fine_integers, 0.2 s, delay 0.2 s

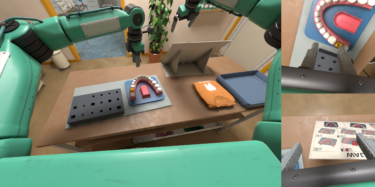R 820 -308 341, 42 -4 -91, 23 -96 15, 110. L 607 -8 237, 1 0 -100, -93 -37 -1, 39. Base. Camera 131 -5 547, 62 -4 -78, -6 -100 0
82030,-30812,34118,29481,3884,6457,11000,60719,-841,23692,-26004,17553,-204,3941,0,0,0

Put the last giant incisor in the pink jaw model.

82090,-30837,34059,29471,3886,6448,11000,60438,-829,24053,-26014,17564,-117,3941,-4,1,3
